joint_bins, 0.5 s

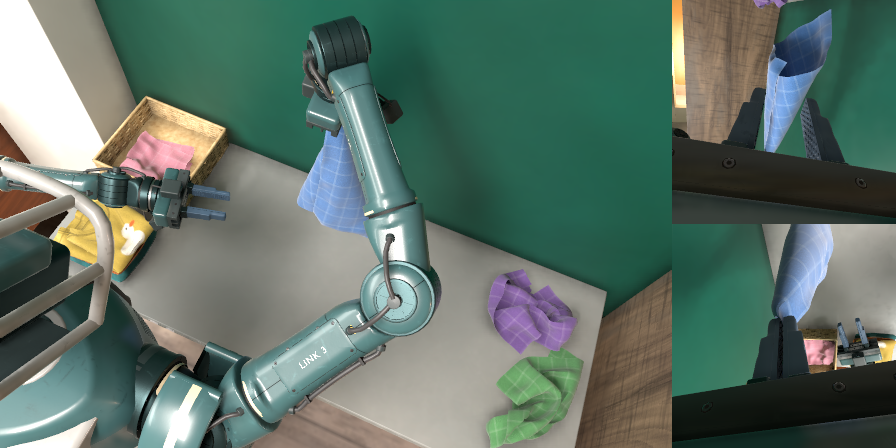R joints 131 37 -97 77 -68 100 129, 507 -207 1240, 26 9 -96, -97 -4 -26, 2. L joints 63 50 -90 116 22 6 42, 430 -11 960, 30 -95 -10, 95 30 0, 35. Torso joints 367. Base. Camera -14 -397 1911, 46 15 -88, 39 -92 5

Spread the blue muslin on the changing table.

130 125 129 121 129 132 126 0 133 83 121 82 126 152 131 89 128 128 128 128
